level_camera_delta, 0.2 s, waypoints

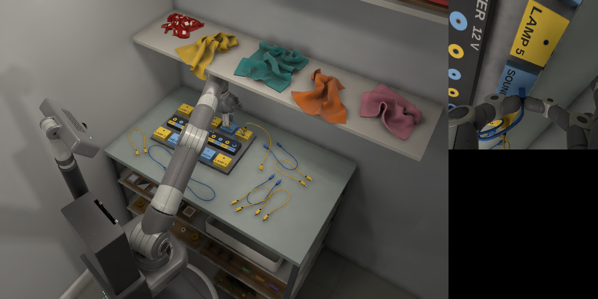R 37 1317 1374, 22 98 2, 19 -6 98, 3, tips 0 -16 158, 30 109 169, 0 11 161, -30 111 168. Base. Camera 1381, 0 74 67, 100 0 0

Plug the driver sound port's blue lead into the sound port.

R501513500500500500497t500520486i500492505m500470477r500493504
